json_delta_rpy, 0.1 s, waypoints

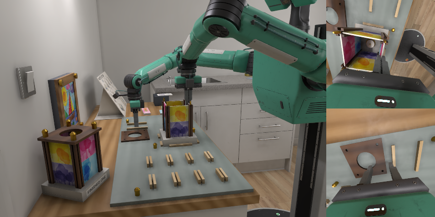R 694 -266 864, -1 0 -100, 3 -100 0, 48. L 458 -129 981, 0 0 -100, -100 0 0, 2. Base. Camera 688 881 1225, -11 -96 -25, -99 12 -3

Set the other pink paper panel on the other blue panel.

{"right": {"position": {"x": 0.0, "y": 0.3, "z": -0.2}, "rotation": {"roll": 0.0, "pitch": -0.2, "yaw": 0.4}}, "left": {"position": {"x": 0.0, "y": 0.1, "z": 0.0}, "rotation": {"roll": -0.1, "pitch": 0.0, "yaw": 0.0}, "grip": 0.03}, "base": {"forward": -0.2, "left": -0.2, "turn_left": 0.0}}
